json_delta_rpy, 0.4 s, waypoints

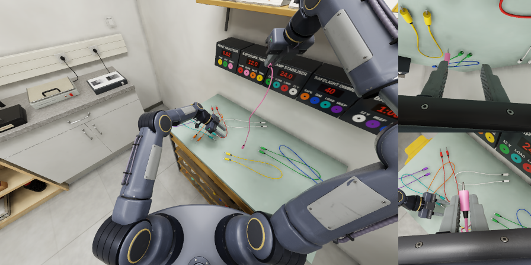R 553 -259 535, 57 0 -82, 1 -100 0, 12. L 575 -150 114, -20 -76 -62, 97 -26 0, 45. Base. Head 0 50. Camera 51 -1 739, 64 0 -77, 0 -100 0

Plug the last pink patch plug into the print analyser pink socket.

{"right": {"position": {"x": 0.0, "y": 0.0, "z": 0.1}, "grip": 0.00}, "left": {"position": {"x": -0.1, "y": 0.0, "z": 0.0}}, "base": {"forward": 0.0, "left": 0.1, "turn_left": 0.0}}
